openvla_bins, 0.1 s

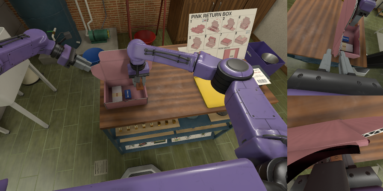R -24 -65 713, 1 55 84, 99 -15 9, 35. L -274 -144 676, 71 34 62, 17 77 -61, 24. Base. Head -9 57. Camera 1490, 0 -54 -84

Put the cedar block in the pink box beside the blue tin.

128 128 128 128 128 128 0 128 128 128 128 128 128 66 128 128 128 128 128
